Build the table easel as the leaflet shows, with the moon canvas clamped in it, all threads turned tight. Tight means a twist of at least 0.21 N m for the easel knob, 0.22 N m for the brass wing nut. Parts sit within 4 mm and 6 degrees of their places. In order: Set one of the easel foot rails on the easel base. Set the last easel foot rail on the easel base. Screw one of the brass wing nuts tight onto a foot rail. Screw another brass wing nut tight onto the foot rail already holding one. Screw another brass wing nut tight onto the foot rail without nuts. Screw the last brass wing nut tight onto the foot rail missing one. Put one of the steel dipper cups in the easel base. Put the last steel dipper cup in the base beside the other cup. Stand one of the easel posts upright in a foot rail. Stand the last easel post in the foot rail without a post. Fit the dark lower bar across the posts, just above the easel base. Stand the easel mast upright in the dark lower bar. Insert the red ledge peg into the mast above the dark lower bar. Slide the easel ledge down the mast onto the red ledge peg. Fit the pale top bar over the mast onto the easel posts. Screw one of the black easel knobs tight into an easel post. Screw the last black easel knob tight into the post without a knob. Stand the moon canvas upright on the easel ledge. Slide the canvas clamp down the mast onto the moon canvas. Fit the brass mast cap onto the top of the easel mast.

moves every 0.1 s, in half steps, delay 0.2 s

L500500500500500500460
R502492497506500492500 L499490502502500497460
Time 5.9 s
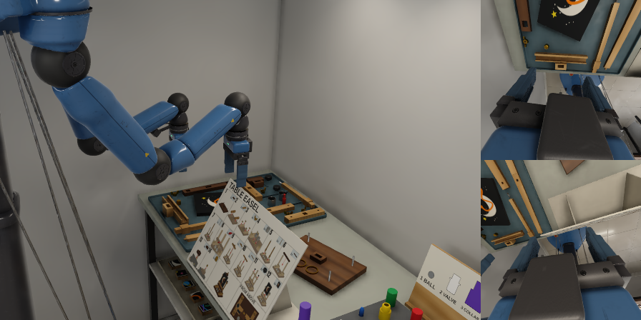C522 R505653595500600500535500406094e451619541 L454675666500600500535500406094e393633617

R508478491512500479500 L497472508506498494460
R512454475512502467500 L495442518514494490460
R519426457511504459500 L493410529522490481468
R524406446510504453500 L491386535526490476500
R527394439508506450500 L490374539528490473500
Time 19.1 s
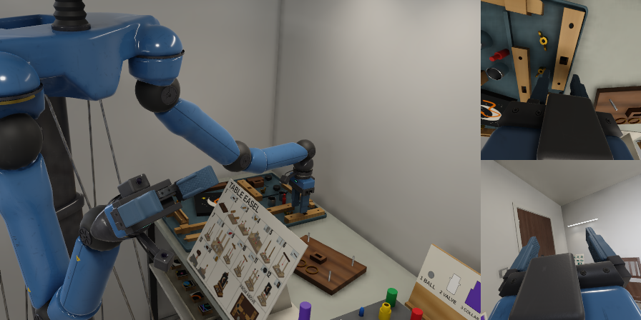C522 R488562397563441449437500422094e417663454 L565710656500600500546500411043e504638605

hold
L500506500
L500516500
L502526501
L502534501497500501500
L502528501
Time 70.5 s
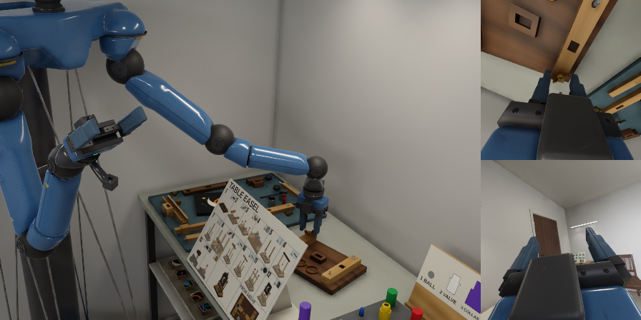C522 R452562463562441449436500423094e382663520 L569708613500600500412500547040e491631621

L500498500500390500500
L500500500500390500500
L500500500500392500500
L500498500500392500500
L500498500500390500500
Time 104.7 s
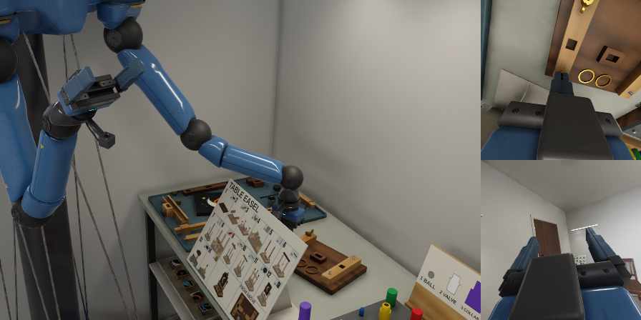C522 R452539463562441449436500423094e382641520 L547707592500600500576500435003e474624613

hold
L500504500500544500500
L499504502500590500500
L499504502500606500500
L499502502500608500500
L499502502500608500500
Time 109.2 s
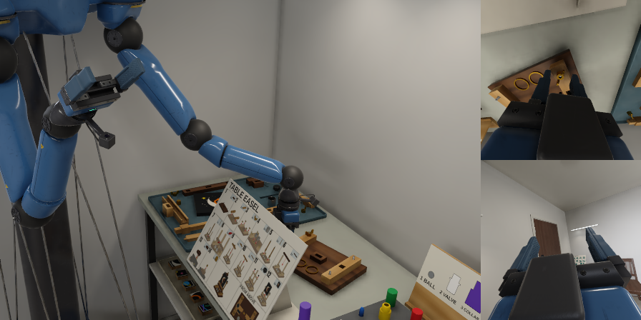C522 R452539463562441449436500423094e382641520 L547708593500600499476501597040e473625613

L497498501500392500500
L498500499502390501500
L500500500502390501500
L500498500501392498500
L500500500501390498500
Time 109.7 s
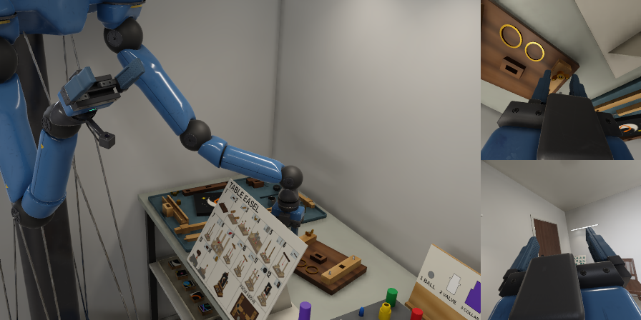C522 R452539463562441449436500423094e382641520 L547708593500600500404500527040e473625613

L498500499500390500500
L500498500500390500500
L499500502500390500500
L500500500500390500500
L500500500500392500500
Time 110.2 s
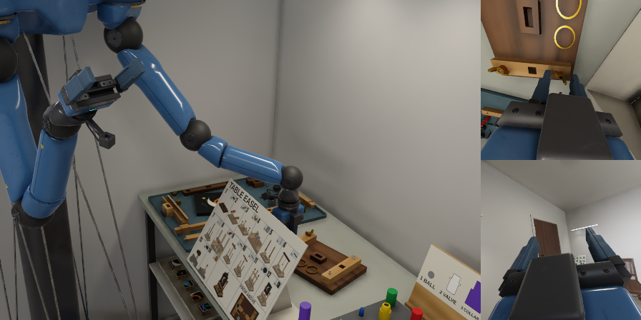C522 R452539463562441449436500423094e382641520 L547708593500600500421501438040e473625613

L500498500500392500500
L500498500500390500500
L500498500500390500500
L500500500500390500500
L500500500501390498500
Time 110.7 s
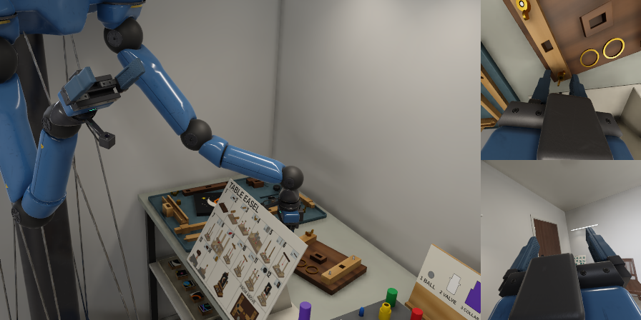C522 R452539463562441449436500423094e382641520 L547708593500600500524501403040e474624613

L500498500501390498500
L498498499500390500500
L500500500500390500500
L500500500500390500500
L500500500500392500500
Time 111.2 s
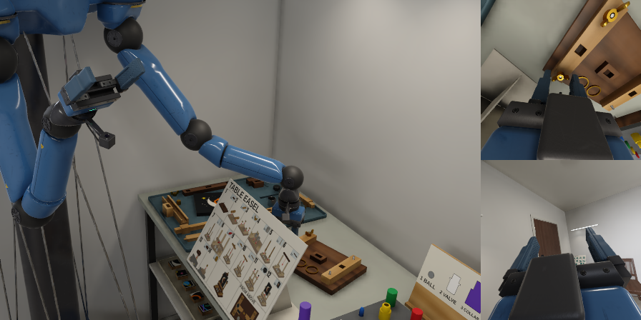C522 R452539463562441449436500423094e382641520 L547708592500600500596501473040e474624613

L500500500500392500500
L500498500501390498500
L500498500501392498500
L498500499500428500500
L499500502500472500500
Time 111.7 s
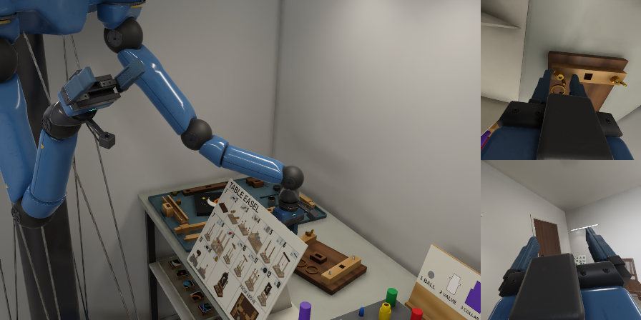C522 R452539463562441449436500423094e382641520 L547708593500600500572500570040e474624613

hold
L500500500
L498500499500502500460
hold
hold
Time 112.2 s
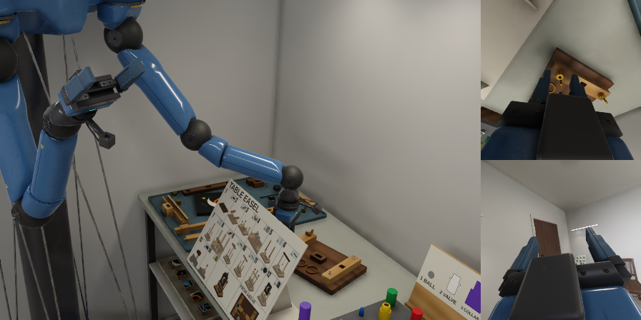C522 R452539463562441449436500423094e382641520 L547708593500600500546500589040e473625613

hold
hold
hold
hold
hold
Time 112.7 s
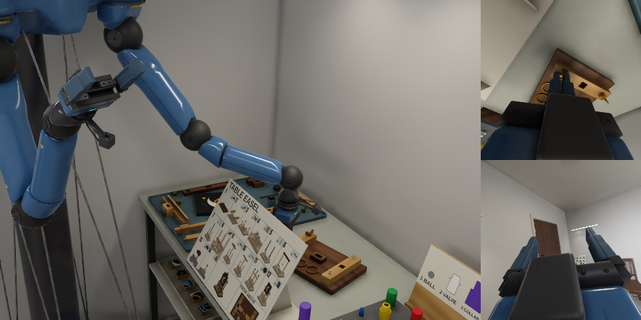C522 R452539463562441449436500423094e382641520 L547708592500600500546500589007e473625613

L502500501500502500500
L502500501500536500500
L502500501500582500500
L502500501500604500500
L502500501500610500500
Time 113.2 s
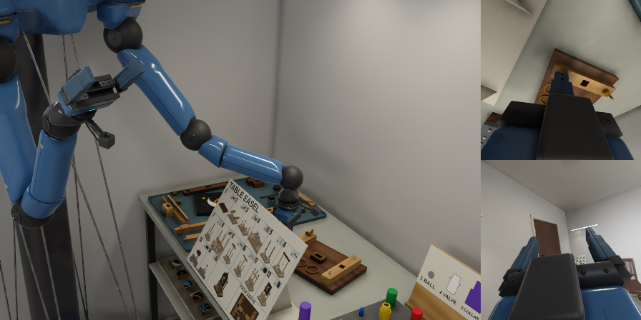C522 R452539463562441449436500423094e382641520 L547708592500600500563500578003e473625613

L501500503500610500500
L501500503500610500500
L499500502500610500500
L500500500500610500500
L500500500500610500500
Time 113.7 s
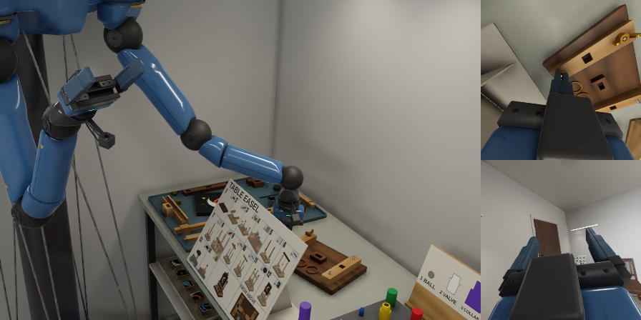C522 R452539462562441449436500423094e382641520 L547708592500600500599500485003e474624613

L499500502500610500500
L501500503500610500500
L501500503500610500500
L499500502500610500500
L499500502502610501500
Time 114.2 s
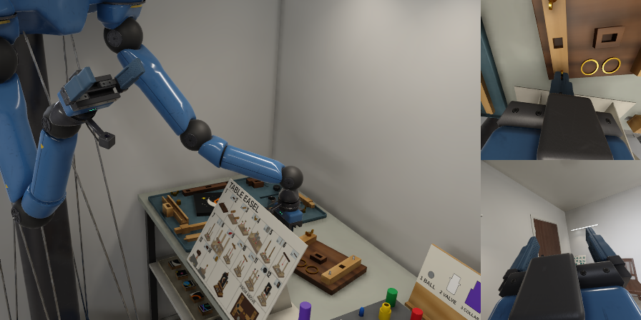C522 R452539462562441449436500423094e382641520 L547708592500600500536500407003e473625613

L499500502502610501500
L499500502500610500500
L501500503500610500500
L501500503502610501500
L501500503500610500500
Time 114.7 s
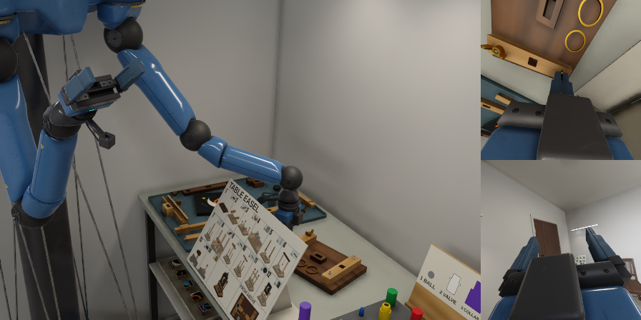C522 R452539462562441449436500423094e382641520 L547708592501600500437500422003e473625613

L501500503500610500500
L501500503502610501500
L501500503500610500500
L501500503500610500500
L501500503501610498500
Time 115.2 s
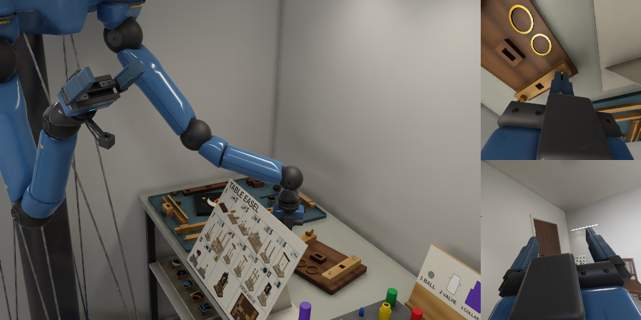C522 R452539462562441449436500423094e382641520 L547708592500600500401500516003e473625613

L502500501500610500500
L502500501500610500500
L502500501500610500500
L502500501500606500500
L502500501498572499500
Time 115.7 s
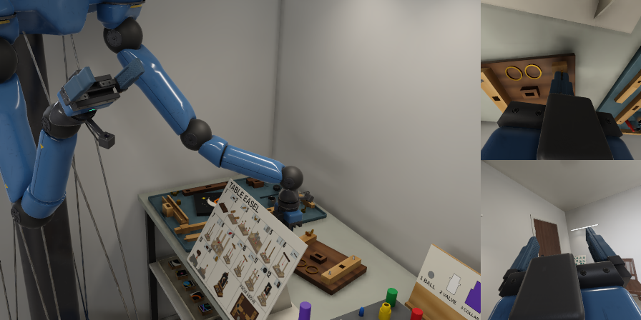C522 R452539463562441449436500423094e382641520 L547708592500600500464500593003e474624613

L502500501498528499500
hold
hold
L502500501500500500537
hold
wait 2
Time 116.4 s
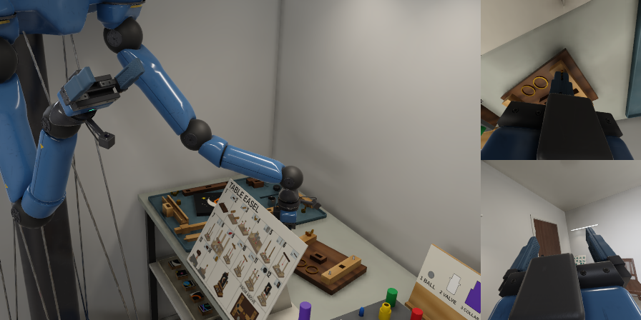C522 R452539463562441449436500423094e382641520 L547708592500600499507501600003e474624613

hold
hold
hold
hold
L498498499500482500500
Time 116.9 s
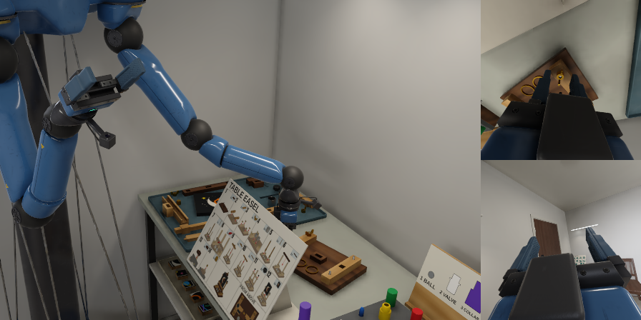C522 R452539463562441449436500423094e382641520 L547708593500600499507501600040e474624613

L500500500500440500500
L500500500500404500500
L499500502500392500500
L499500502502390501500
L500500500502390501500
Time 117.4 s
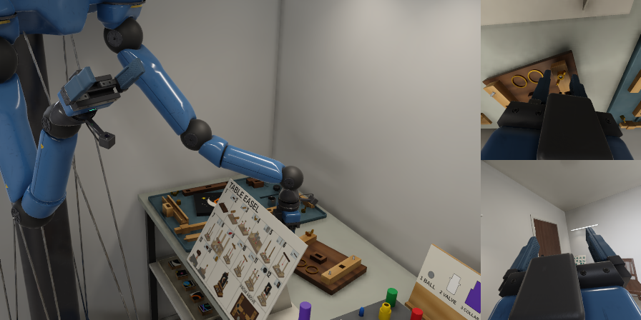C522 R452539463562441449436500423094e382641520 L547708592500600499466501594040e474625613

L500498500501390498500
L500498500501390498500
L498500499500392500500
L500500500500392500500
L499500502500390500500
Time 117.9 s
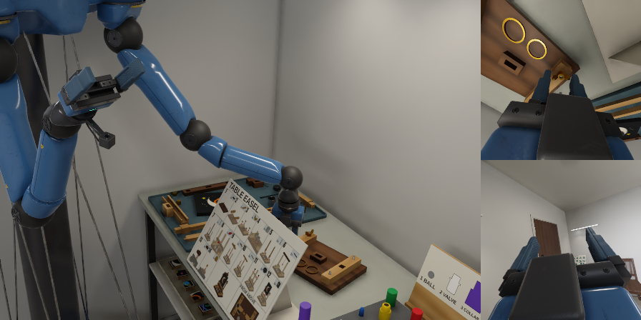C522 R452539463562441449436500423094e382641520 L547708593501600500404501527040e473625613

L500500500500390500500
L500500500500390500500
L500498500500390500500
L499498502500390500500
L500498500500390500500
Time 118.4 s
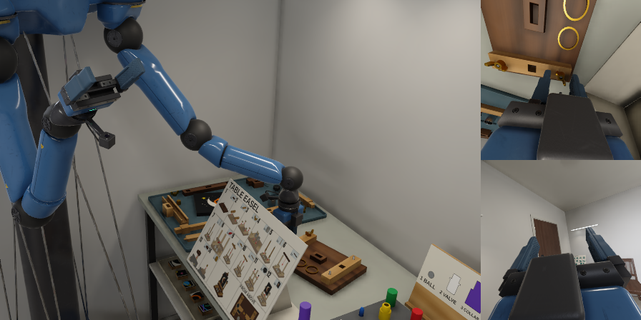C522 R452539463562441449436500423094e382641520 L547708593500600500436501423040e474624613

L500500500500390500500
L500500500500392500500
L500498500500392500500
L498498499500390500500
L498500499501390498500
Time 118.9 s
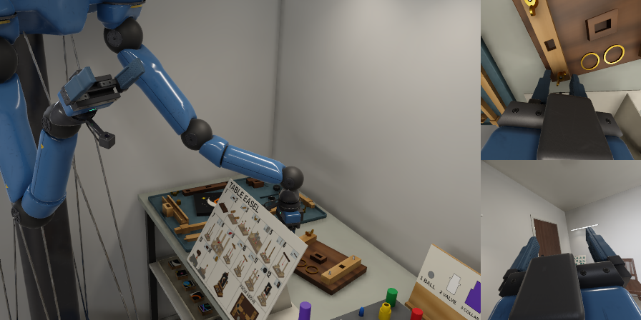C522 R452539463562441449436500423094e382641520 L547708593500600500534501406040e474624613

L500500500501390498500
L500500500500390500500
L500500500500390500500
L500500500500390500500
L500498500500390500500
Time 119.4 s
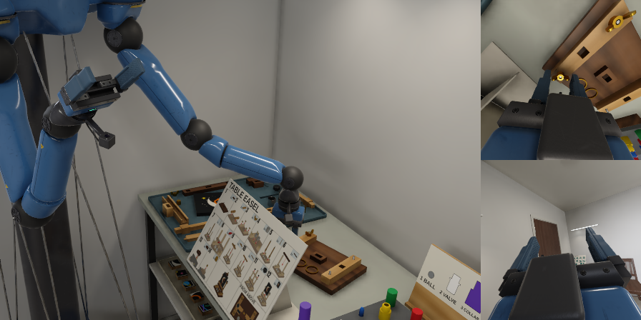C522 R452539463562441449436500423094e382641520 L547708592500600500598500482040e474624613

L500498500500390500500
L500500500500392500500
L499500502501408498500
L500498500501450498500
L498500499500486500500
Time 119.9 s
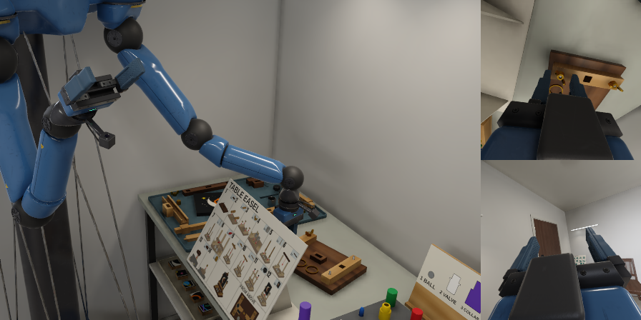C522 R452539463562441449436500423094e382641520 L547708592499600499565501576040e474624613

hold
hold
L500498500500500500460
hold
hold
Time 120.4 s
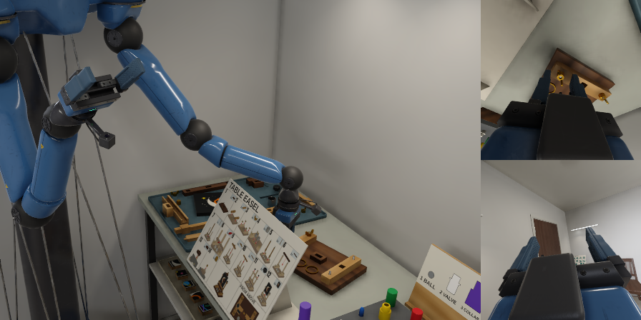C522 R452539463562441449436500423094e382641520 L547708592500600500546500589040e473625613

hold
hold
hold
hold
hold
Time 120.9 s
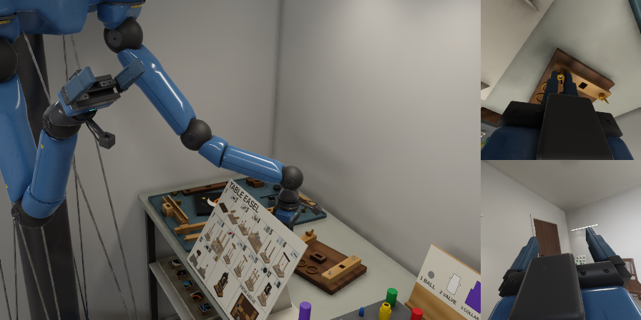C522 R452539463562441449436500423094e382641520 L547708592500600500546500589008e473625613

L500500500500518500500
L500500500500560500500
L500500500500596500500
L500500500500608500500
L499500502500610500500
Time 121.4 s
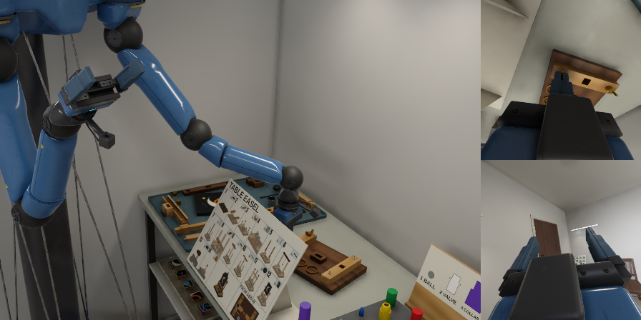C522 R452539463562441449436500423094e382641520 L547708592500600500571500571003e474624613

L499500502500610500500
L499500502499610502500
L500500500499610502500
L500500500500610500500
L500500500500610500500
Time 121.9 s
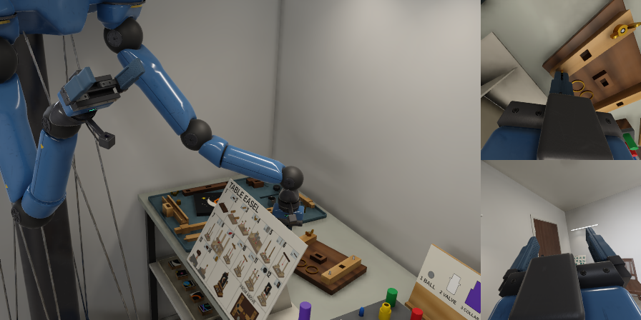C522 R452539462562441449436500423094e382641520 L547708592499600500597501474003e474624613

L501500503500608500500
L501500503500610500500
L501500503500610500500
L502500501500610500500
L502500501500610500500
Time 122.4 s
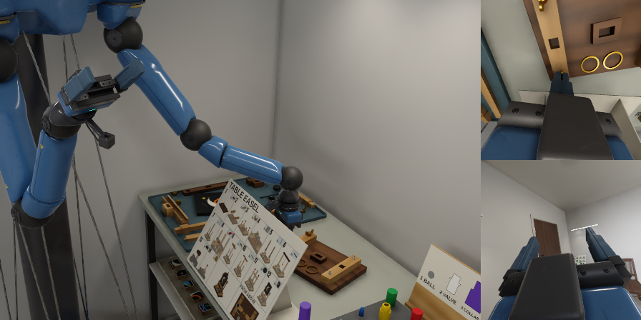C522 R452539462562441449436500423094e382641520 L547708592500600500526500403003e473625613

L502500501500610500500
L502500501500610500500
L502500501502610501500
L502500501502610501500
L502500501500610500500
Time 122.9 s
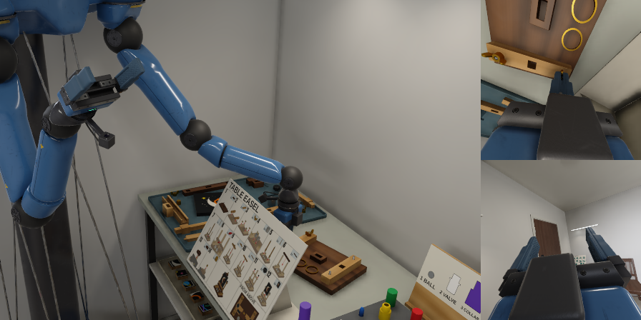C522 R452539463562441449436500423094e382641520 L547708592500600500429500429003e473625613

L502500501500610500500
L502500501500610500500
L502500501500610500500
L500500500500610500500
L500500500500608500500
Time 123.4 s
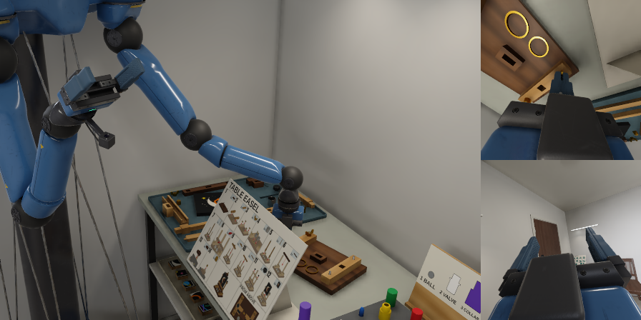C522 R452539463562441449436500423094e382641520 L547708592500600500403500526003e474624613

L500500500498610499500
L500500500498610499500
L500500500500610500500
L500500500500592500500
L500500500500550500500
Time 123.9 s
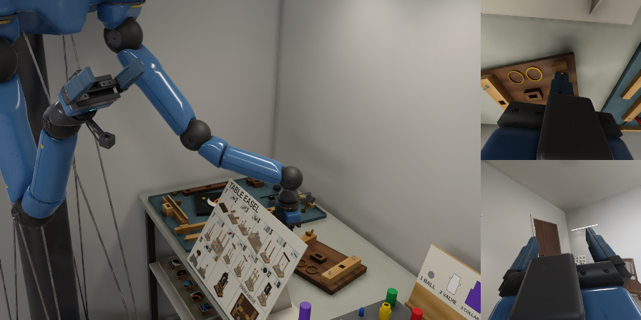C522 R452539463562441449436500423094e382641520 L547708592500600500474501597003e473625613

hold
hold
L500500500500500500537
hold
hold
hold
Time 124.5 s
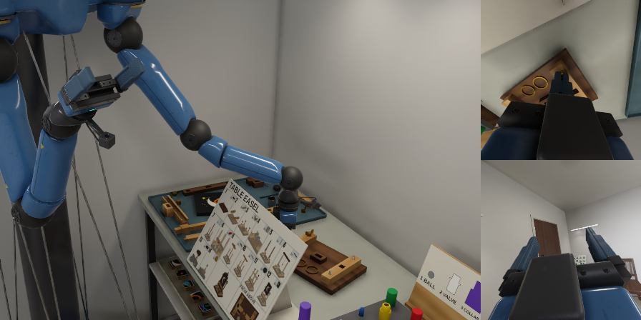C522 R452539463562441449436500423094e382641520 L547708592500600500506500600003e473625613

hold
hold
L499498502500496500500
L499498502500462500500
L500500500500418500500
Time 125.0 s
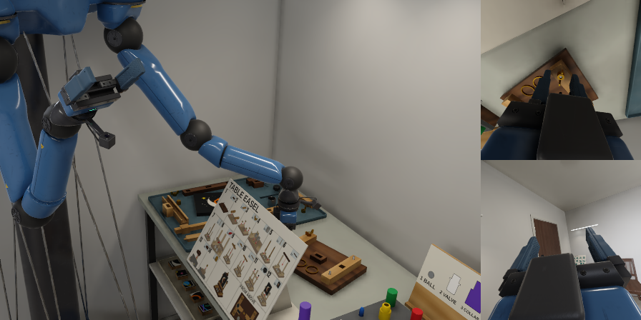C522 R452539463562441449436500423094e382641520 L547708592500600500506500600040e473625613

L500500500500396500500
L500500500500392500500
L500500500500390500500
L500498500500390500500
L500498500500392500500
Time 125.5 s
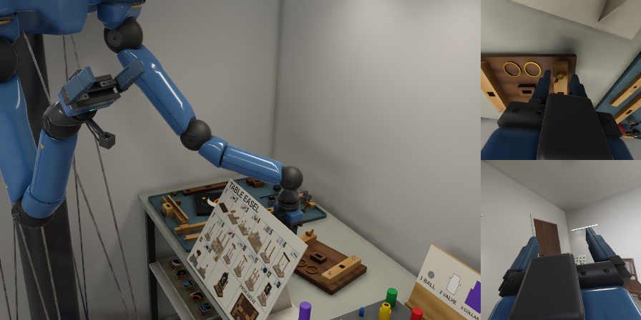C522 R452539463562441449436500423094e382641520 L547708593500600500447500585040e473625613

L499500502500390500500
L499500502500390500500
L500500500500390500500
L498500499500390500500
L500498500500390500500
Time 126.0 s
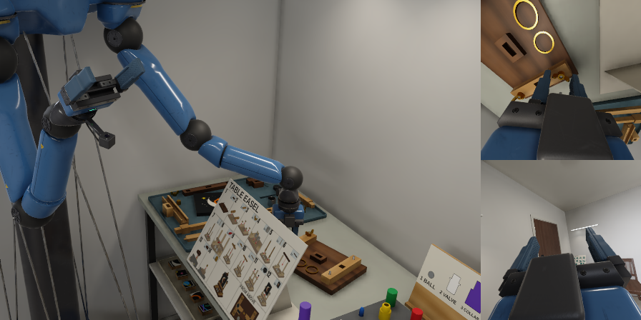C522 R452539463562441449436500423094e382641520 L547708593501600500401501486040e473625613

L500498500500390500500
L500500500500392500500
L498500499500392500500
L500498500500390500500
L499500502500390500500
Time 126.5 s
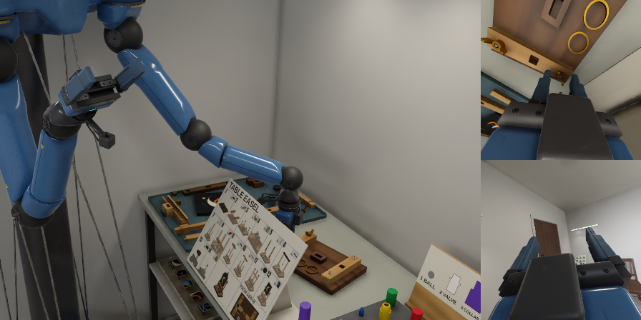C522 R452539463562441449436500423094e382641520 L547708593500600500462500407040e473625613

L499500502500390500500
L500500500500390500500
L500498500500390500500
L500498500500390500500
L500500500500390500500
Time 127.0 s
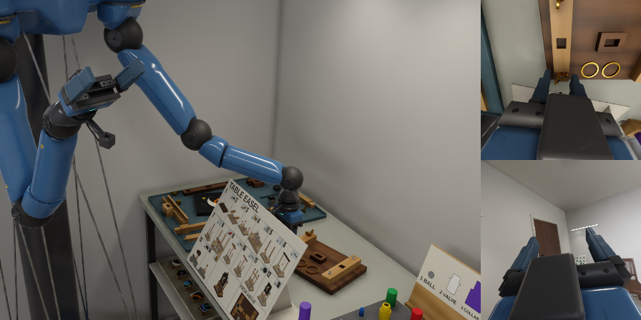C522 R452539463562441449436500423094e382641520 L547708593500600500561500421040e474624613

L500500500500390500500
L500498500500392500500
L500498500500392500500
L500500500501390498500
L500500500501390498500
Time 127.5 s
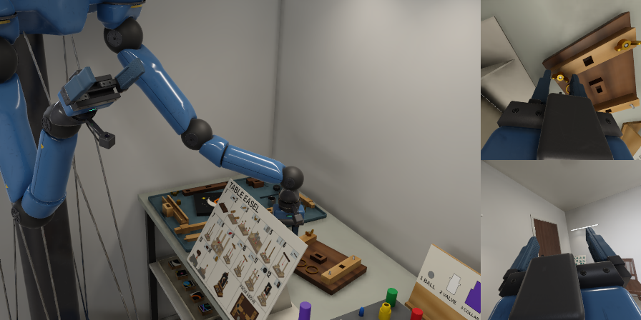C522 R452539463562441449436500423094e382641520 L547708593499600500599501514040e474624613

L498500499500394500500
L498500499500428500500
L500500500500472500500
hold
hold
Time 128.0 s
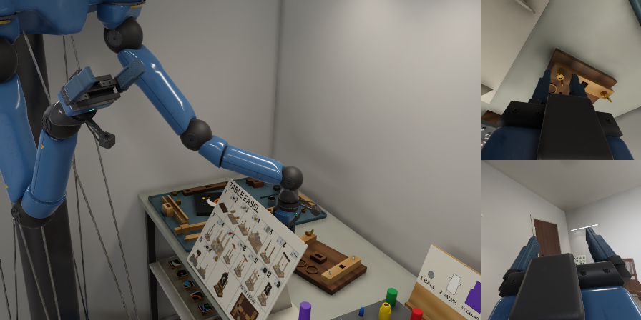C522 R452539463562441449436500423094e382641520 L547708593500600500548500588040e473625613

L500498500500500500460
hold
hold
hold
hold
hold
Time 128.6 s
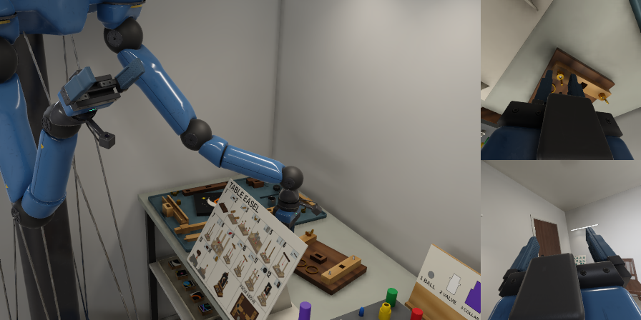C522 R452539463562441449436500423094e382641520 L547708593500600500546500589026e474624613

hold
hold
L499500502500504500500
L499500502500538500500
L499500502500580500500
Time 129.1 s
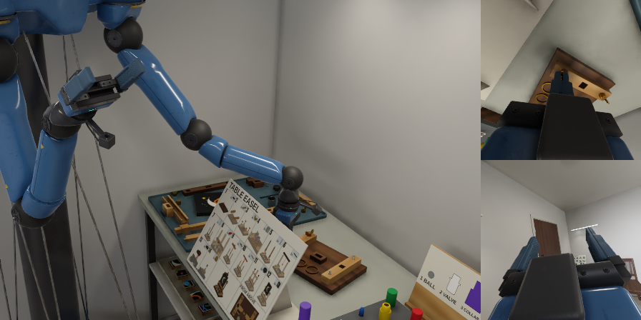C522 R452539462562441449436500423094e382641520 L547708592500600499547500588003e474624613

L499500502500604500500
L499500502500610500500
L499500502500610500500
L499500502500610500500
L499500502500610500500
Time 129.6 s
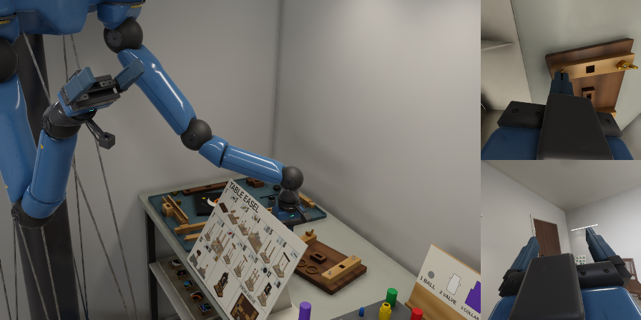C522 R452539462562441449436500423094e382641520 L547708592500600500593500536003e474624613

L501500503500608500500
L501500503500610500500
L501500503500610500500
L501500503500610500500
L501500503500610500500
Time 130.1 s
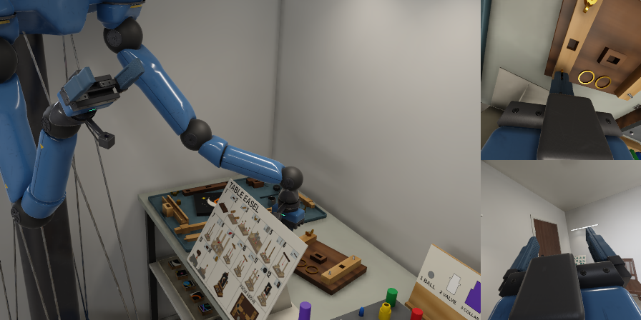C522 R452539462562441449436500423094e382641520 L547708592500600500578500437003e474624613

L501500503500610500500
L502500501500610500500
L502500501502610501500
L502500501500610500500
L502500501500610500500
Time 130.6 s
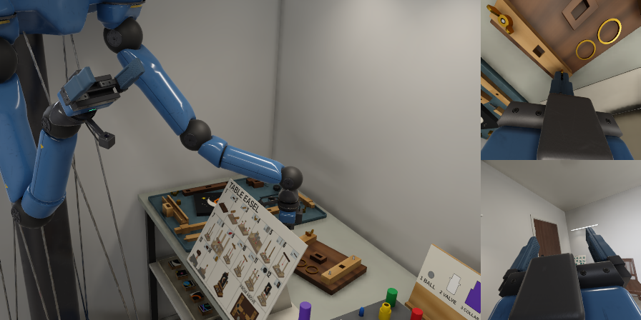C522 R452539463562441449436500423094e382641520 L547708592500600500474500403003e473625613

L502500501500610500500
L502500501500610500500
L502500501500608500500
L502500501500608500500
L500500500500610500500
